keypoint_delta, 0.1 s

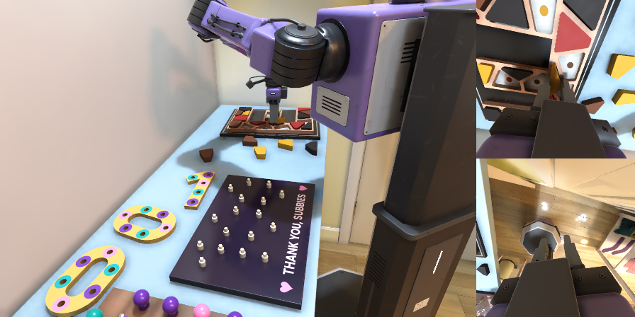R 558 330 1091, 0 100 0, 99 0 16, 33. L 113 418 1052, 0 100 0, -20 0 -98, 24. Base. Camera 473, -3 49 87, 100 6 0

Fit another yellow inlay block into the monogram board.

R500500500 L500508500504500523494500477 B500500500
